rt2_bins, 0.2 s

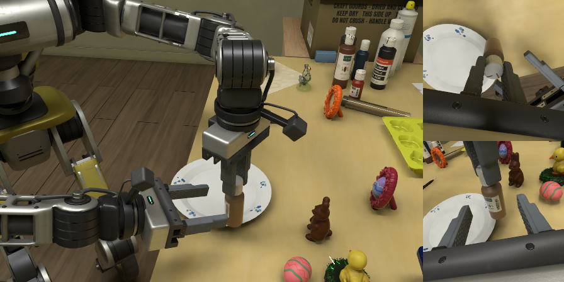R 531 180 98, 21 94 -26, 98 -22 0, 65. L 540 225 132, 0 0 -100, 24 -97 0, 24. Camera 879 -76 541, -65 48 -59, 60 80 0

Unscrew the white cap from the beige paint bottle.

0 129 130 127 128 128 128 104 128 128 129 128 128 128 222
